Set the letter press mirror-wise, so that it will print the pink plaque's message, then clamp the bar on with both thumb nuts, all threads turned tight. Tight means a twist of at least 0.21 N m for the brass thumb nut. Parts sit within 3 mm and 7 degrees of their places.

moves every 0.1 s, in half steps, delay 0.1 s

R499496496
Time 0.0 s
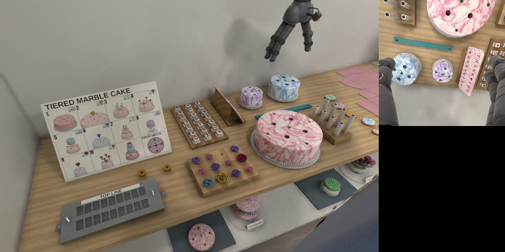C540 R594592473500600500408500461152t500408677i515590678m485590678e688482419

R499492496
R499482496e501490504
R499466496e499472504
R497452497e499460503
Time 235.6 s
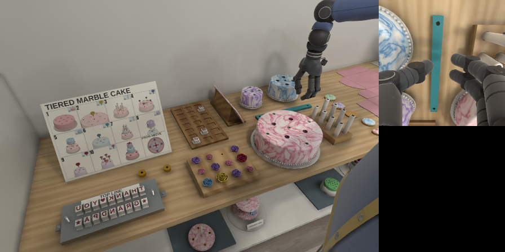C540 R630653492501600498530497405028t500474676i515524678m485525678e709535428

R497496497
R497496497
R497496499
hold
hold
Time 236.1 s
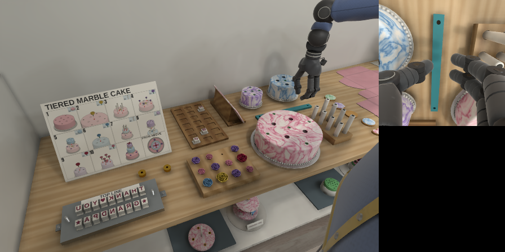C540 R629653492501600498530497405028t500474676i515524678m485525678e708534429

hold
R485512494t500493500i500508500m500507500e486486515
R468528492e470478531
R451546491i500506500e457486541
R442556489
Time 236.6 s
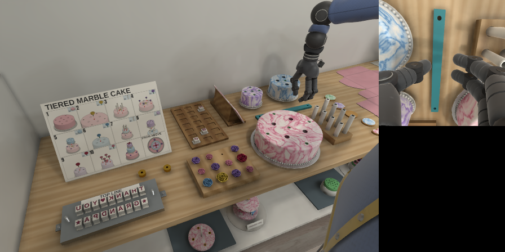C540 R626656492501600497530497405038t500469677i515529678m485529678e705532432

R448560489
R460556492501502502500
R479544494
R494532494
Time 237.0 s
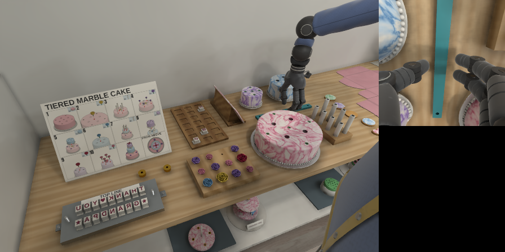C540 R615669491501600497530497405042t500467677i515531678m485531678e695531441

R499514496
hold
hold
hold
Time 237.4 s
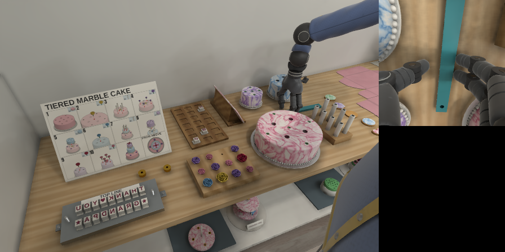C540 R614674490501600497530497405042t500467677i515532678m485532678e693532442

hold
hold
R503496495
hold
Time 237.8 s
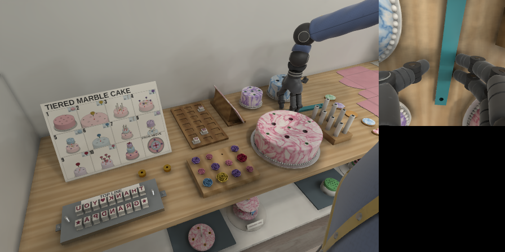C540 R614674491501600498530498405042t500467676i515532678m485532678e693532442

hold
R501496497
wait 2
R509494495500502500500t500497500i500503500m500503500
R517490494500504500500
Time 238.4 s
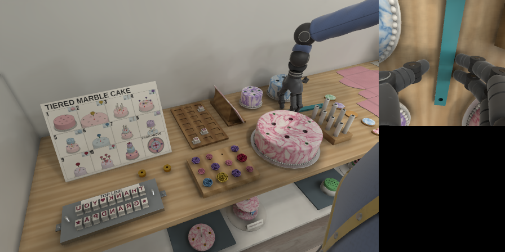C540 R615674490501600498530497405042t500467676i515532678m485532678e693531442

R529490493500506500500
R538492494500506500500
R541496495
R534500500500504500500e515504487
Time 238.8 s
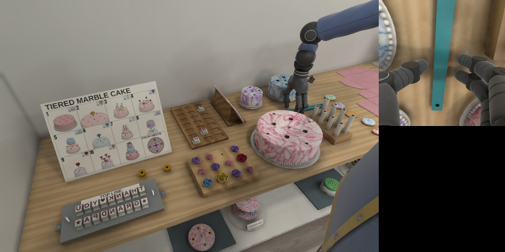C540 R622672490501600497526497403048t500464676i515535678m485534678e698531439

R523502499e506508494
R513504500
hold
hold
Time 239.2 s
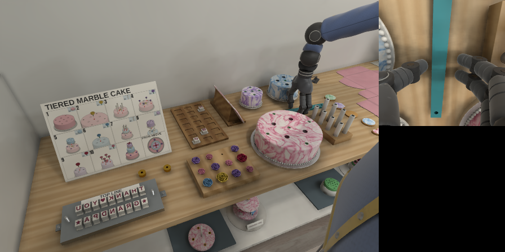C540 R626674490501600497524497403048t500464676i515535678m485535678e701532436

hold
Rt500504500i500495500m500495500
R501498497
R501498497t500504500i500495500m500495500
Rt500504500i500495500m500495500
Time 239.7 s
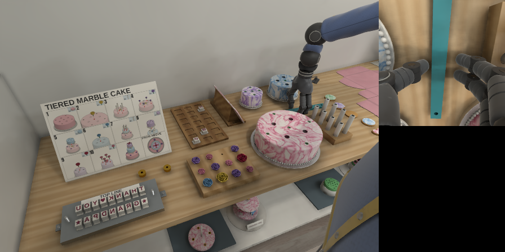C540 R626674490501600497524497403042t500467676i515531678m485531678e701532436

Rt500504500i500495500m500495500
Rt500504500i500495500m500495500
Rt500504500i500495500m500495500
Rt500504500i500495500m500495500
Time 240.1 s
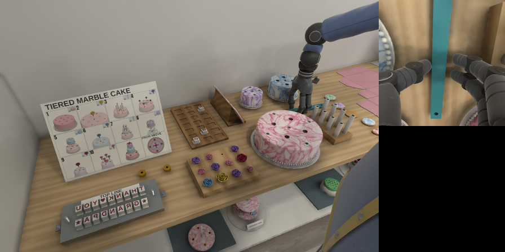C540 R626674490501600497524497403032t500471676i515526678m485526678e701532436

Rt500505500i500495500m500495500
Rt500505500i500495500m500495500
Rt500505500i500495500m500495500
Rt500501500i500499500m500499500
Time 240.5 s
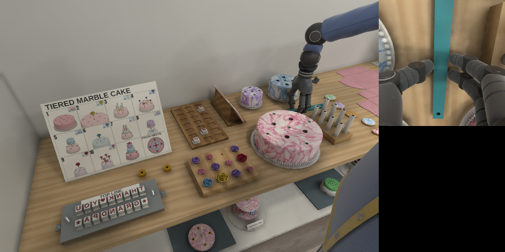C540 R626674490501600497524497403023t500475677i515520678m485520678e701532436

Rt500511496i500493497m500492497
Rt500521491i500485493m500484493
Rt500529486i500479490m500478490
Rt500527487i500480491
Rt500527488i500479492
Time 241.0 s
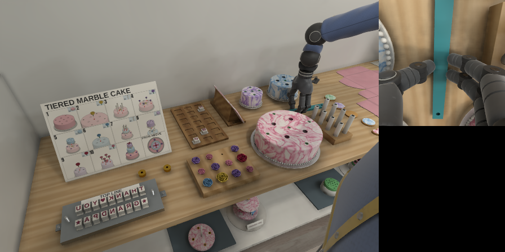C540 R626674490501600497524497403018t500477676i515518677m485518678e701532436

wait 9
R501490497
R501480497
R501468496
R499458496
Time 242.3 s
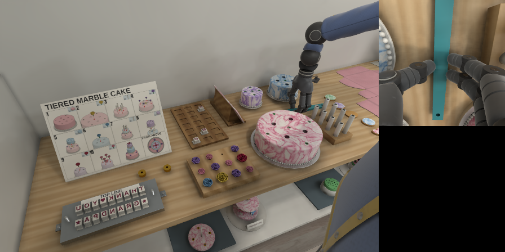C540 R626672490501600497524497403018t500477676i515518678m485518678e701532435

R499454496
R499456498
R499468498
R499484498
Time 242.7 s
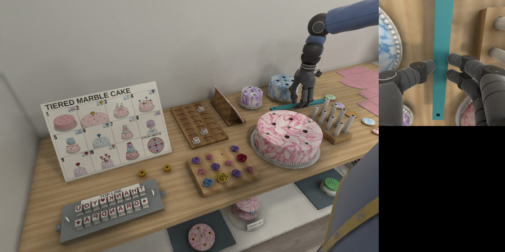C540 R626664490500600497524497403018t500477676i515518678m485518678e704531433

hold
hold
hold
hold
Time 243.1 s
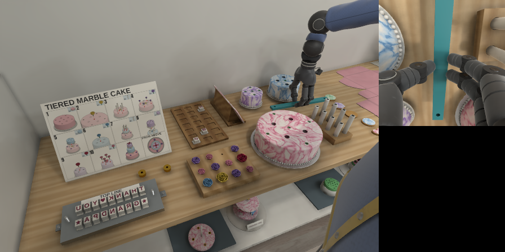C540 R626662490501600497524497403018t500477676i515518678m485518678e704531433

R501462496e506508494
R496428495
R483404487
R469402474502498499500
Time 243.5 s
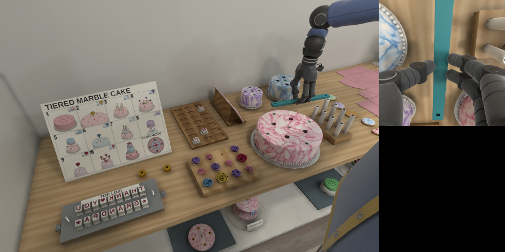C540 R626656490500600497524497403018t500477676i515518678m485518678e707532430

R448428462e489484512
R432458453
R422480448
R409490439498498501500
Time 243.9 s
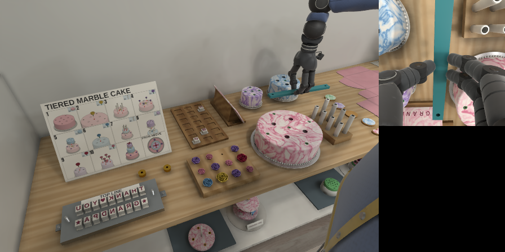C540 R618641484500600499525499403018t500477676i515518678m485518678e706529431

R399494428
R392496421e437506552
R391496422500498500500
R391494422
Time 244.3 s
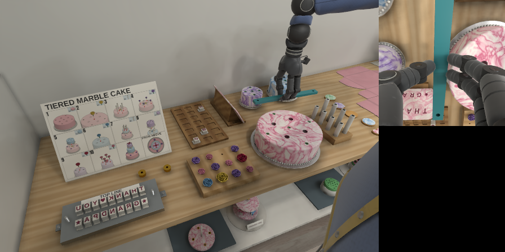C540 R595640469501600498526498403018t500477676i515518678m485518678e695529441

R393494423498498501500
R393496423498498501500
R395498423
R404498432501498502500e402496549
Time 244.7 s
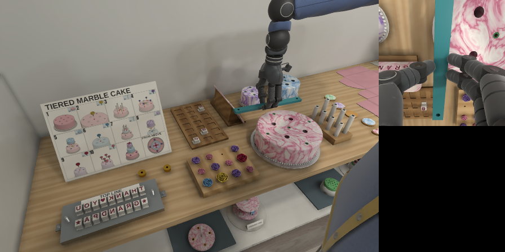C540 R571640453501600499528498404018t500477676i515518678m485518678e675530454

R413496438e408490540
R412494436e399494537
R403496428498498501500e384500538
R394496427e368502534
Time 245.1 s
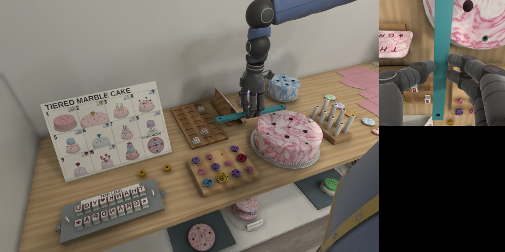C540 R551640440501600499528499404018t500477676i515518678m485518678e652529464

R391496424500498500500e360502529
R391496422e359504520
R393496423501498502500e365500512
R393496423
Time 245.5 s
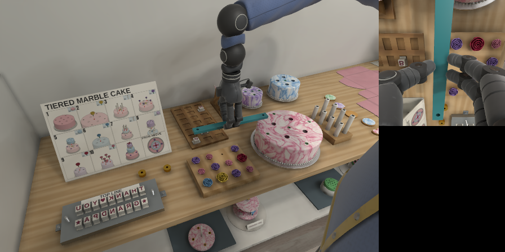C540 R528640424501600499530499404018t500477676i515518678m485518678e621529470

R393496423500498500500i500478490
R396496425
R394498425499498503500e368494482
R397496428501498502500
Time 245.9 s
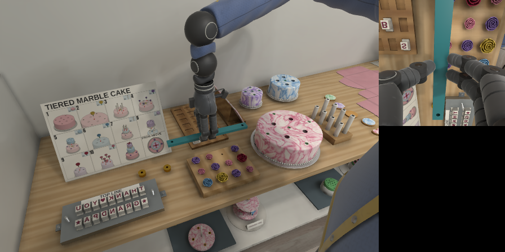C540 R505640408501600499531499405018t500477676i515518678m485518678e588529470

R397494428501498502500e374486469
R401498427
R397496428501498502500e378462455
R397498428e380466448
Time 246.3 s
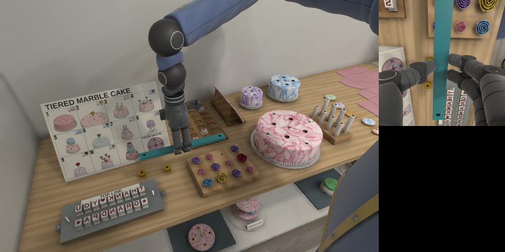C540 R483640394501600500532499405018t500477676i515518678m485518678e560527463

R394494427501498502500e387486442
R395498423e392492438
R396496426501498502500e394470432
R397496428e398476426
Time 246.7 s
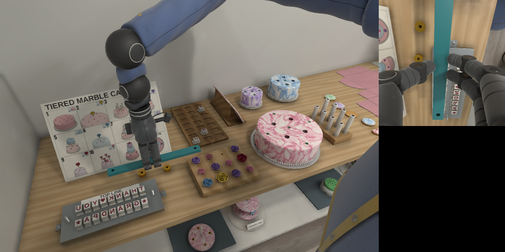C540 R460640378501600499533499406018t500477676i515518678m485518678e533521449

R394496427501498502500e404496424
R396504426501498502500e409498420
R407526434e414488416
R423550443501498502500e427510425
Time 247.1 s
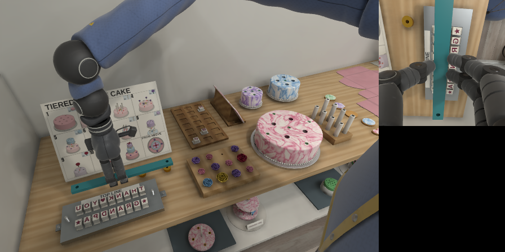C540 R438641363501600500534500406018t500477676i515518678m485518678e511517432

R451566465
R478574484
R495560497
R502542499
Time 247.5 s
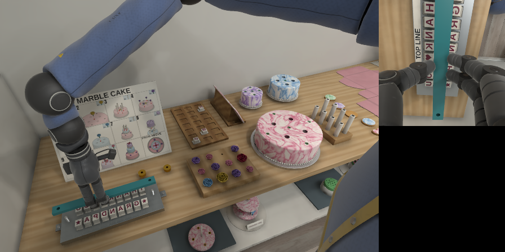C540 R426654355501600500535500406018t500477676i515518678m485518678e500523420

R504520499
hold
hold
hold
